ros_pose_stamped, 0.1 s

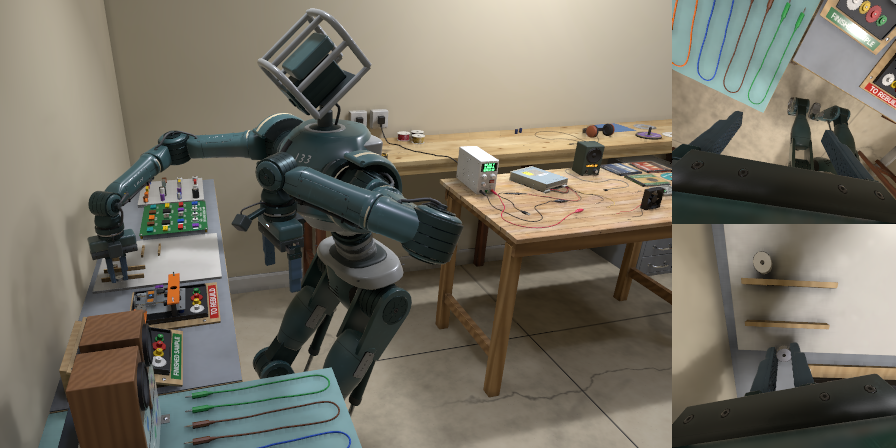R 538 -216 38, 0 0 -100, -100 -1 0, 19. L 283 289 232, 0 0 -100, 0 -100 0, 110. Base. Camera 646 1144 755, -45 -79 -41, -87 49 0
right_pose: {position: {x: 0.5381, y: -0.2162, z: 0.0384}, orientation: {x: 0.710, y: -0.705, z: 0.001, w: 0.002}}
right_gripper: {position: 0.0190}
left_pose: {position: {x: 0.2834, y: 0.2887, z: 0.2324}, orientation: {x: 1.000, y: 0.000, z: -0.002, w: 0.001}}
left_gripper: {position: 0.1100}
base: {forward: 0.0000, left: 0.0000, turn_left: 0.000}

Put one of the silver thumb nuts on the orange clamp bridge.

right_pose: {position: {x: 0.5274, y: -0.1893, z: 0.0495}, orientation: {x: 0.806, y: -0.592, z: 0.001, w: 0.002}}
right_gripper: {position: 0.0145}
left_pose: {position: {x: 0.2837, y: 0.2885, z: 0.2325}, orientation: {x: 1.000, y: 0.000, z: -0.002, w: 0.001}}
base: {forward: -0.0002, left: 0.0001, turn_left: 0.000}
